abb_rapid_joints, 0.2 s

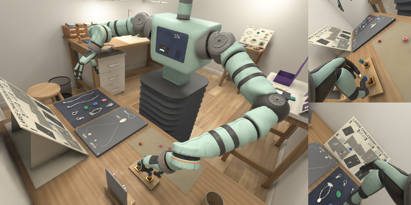R joints 43 66 -37 137 80 -108 103, 413 -216 219, 0 0 -100, 100 0 0, 81, tips 13 -10 103, 18 89 104, 3 90 105. L joints 45 66 -60 87 121 -53 -43, 472 286 54, -1 2 -100, -36 93 2, 11, tips 15 -23 90, 14 -56 92, 6 -36 62. Torso joints 302. Base. Camera 727 472 582, -63 -52 -57, -69 72 10
T_ROB_R: MoveAbsJ [42.8,66.5,-37.1,136.5,79.7,-107.5,102.7], vmax, fine, tool0;
T_ROB_R: g_MoveTo 80.6;
T_ROB_R: Set_thumb [12.7,-10.3,103.3];
T_ROB_R: Set_index [17.8,89.0,104.3];
T_ROB_R: Set_middle [3.4,89.6,105.3];
T_ROB_L: MoveAbsJ [44.7,66.4,-59.7,86.9,121.1,-53.1,-42.9], vmax, fine, tool0;
T_ROB_L: g_MoveTo 10.7;
T_ROB_L: Set_thumb [14.5,-22.7,90.2];
T_ROB_L: Set_index [14.4,-55.9,91.6];
T_ROB_L: Set_middle [5.6,-36.1,62.4];
Set_torso [301.7];
Set_base [0.0,0.0,0.0];

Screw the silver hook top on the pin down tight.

T_ROB_R: MoveAbsJ [42.8,66.4,-37.2,136.4,79.7,-107.6,102.6], vmax, fine, tool0;
T_ROB_R: Set_thumb [12.6,-10.3,103.3];
T_ROB_L: MoveAbsJ [45.3,71.4,-65.9,96.9,95.5,-35.1,-8.6], vmax, fine, tool0;
T_ROB_L: Set_thumb [14.6,-22.5,90.0];
T_ROB_L: Set_index [14.3,-55.6,91.7];
T_ROB_L: Set_middle [5.6,-36.1,62.6];
